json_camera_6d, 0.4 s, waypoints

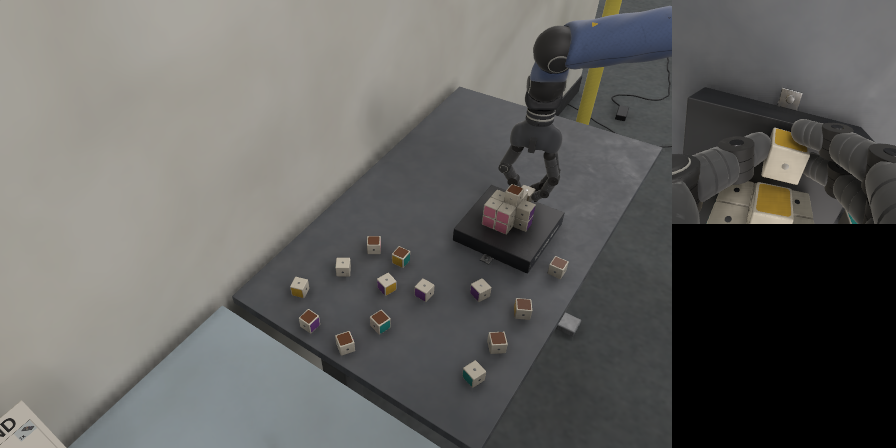R 456 -87 1381, 4 80 60, 90 24 -38, 19, tips 0 -22 176, 15 15 176, -15 25 178. Base. Camera 1013, -8 -71 -70
{"arm": {"position": [0.456, -0.087, 1.381], "rotation": [0.443, -0.557, 0.702, 0.895, 0.236, -0.378], "gripper": 0.019, "thumb": [0.000, -0.022, 0.176], "index": [0.015, 0.015, 0.176], "middle": [-0.015, 0.025, 0.178]}, "base": [0.000, 0.000, 0.000]}

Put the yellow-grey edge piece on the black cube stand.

{"arm": {"position": [0.451, -0.078, 1.386], "rotation": [0.421, -0.571, 0.705, 0.906, 0.228, -0.356], "gripper": 0.004, "thumb": [0.000, -0.014, 0.174], "index": [0.015, 0.015, 0.176], "middle": [-0.015, 0.013, 0.175]}, "base": [0.000, 0.000, 0.000]}
